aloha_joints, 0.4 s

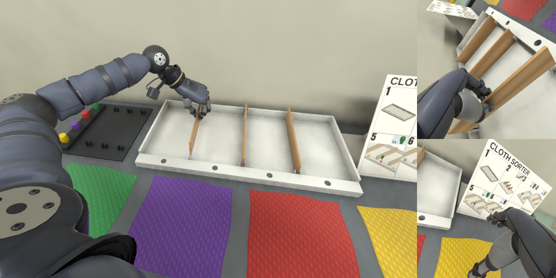R joints 64 53 -43 118 57 -97 48, 527 -246 189, 0 0 -100, 100 0 0, 96, tips 15 -12 123, 21 106 124, 4 106 125, -13 107 122, -28 104 102. L joints 63 70 -59 93 104 -65 -55, 546 351 94, 17 7 -98, -37 93 0, 0, tips 15 -40 123, 23 -54 126, 6 -54 125, -10 -43 56, -22 -42 51. Torso joints 593. Base. Head 32 46. Camera 118 43 520, 59 37 -72, 53 -85 0
[1.107, 1.219, -1.034, 1.623, 1.816, -1.127, -0.969, 0.00, 0.015, -0.040, 0.123, 0.023, -0.054, 0.126, 0.006, -0.054, 0.125, -0.010, -0.043, 0.056, -0.022, -0.042, 0.051, 1.118, 0.923, -0.742, 2.067, 0.994, -1.701, 0.840, 1.00, 0.015, -0.012, 0.123, 0.021, 0.106, 0.124, 0.004, 0.106, 0.125, -0.013, 0.107, 0.122, -0.028, 0.104, 0.102, 0.593, 0.000, 0.000, 0.000, 0.557, 0.802]

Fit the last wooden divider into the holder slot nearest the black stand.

[1.091, 1.212, -1.026, 1.599, 1.857, -1.135, -1.031, 0.00, 0.019, -0.079, 0.099, 0.018, -0.031, 0.113, 0.005, -0.035, 0.113, -0.011, -0.042, 0.056, -0.021, -0.041, 0.052, 1.118, 0.922, -0.742, 2.067, 0.994, -1.701, 0.840, 1.00, 0.015, -0.012, 0.123, 0.021, 0.106, 0.124, 0.004, 0.106, 0.125, -0.013, 0.107, 0.122, -0.028, 0.104, 0.102, 0.593, 0.000, 0.000, 0.000, 0.555, 0.802]
